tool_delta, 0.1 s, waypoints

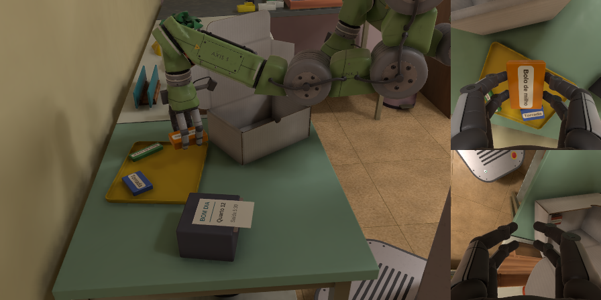R 253 473 1055, -27 96 8, -84 -20 -51, 25, tips 18 -20 146, 18 21 147, -18 21 147, -18 -21 146. L -122 520 886, 3 100 1, 36 0 -93, 54, tips 18 35 146, 18 -35 146, -18 -34 146, -18 36 146. Base. Camera 615, -3 54 84, 100 5 0

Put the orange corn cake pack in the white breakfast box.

R499500500500501500499t500500500i500500500m500500500r500500500 L529499485500503490486t500494499i500507499m500506499r500494499 B500500500
